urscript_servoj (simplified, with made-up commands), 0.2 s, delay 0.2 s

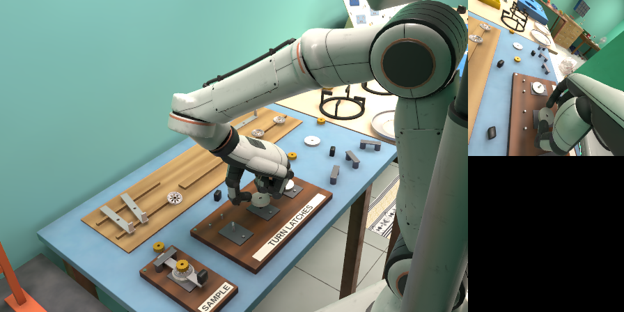R joints -33 6 117 -59 101 109, 437 105 44, 0 0 -100, -13 -99 0, 19, tips 24 38 155, 24 95 156, 9 64 89, -15 61 80, -31 59 72. Torso joints 359. Base. Camera -288 490 736, 75 -34 -57, -44 -90 -4
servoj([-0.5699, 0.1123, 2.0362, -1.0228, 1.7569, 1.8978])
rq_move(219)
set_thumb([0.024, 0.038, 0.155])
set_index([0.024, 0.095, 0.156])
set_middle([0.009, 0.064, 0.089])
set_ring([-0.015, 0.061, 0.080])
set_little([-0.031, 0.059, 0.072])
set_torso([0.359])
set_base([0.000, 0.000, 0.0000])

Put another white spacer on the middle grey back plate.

servoj([-0.5705, 0.1259, 2.0474, -1.0111, 1.7281, 1.9225])
rq_move(247)
set_thumb([0.025, 0.046, 0.152])
set_index([0.025, 0.087, 0.154])
set_little([-0.030, 0.059, 0.073])
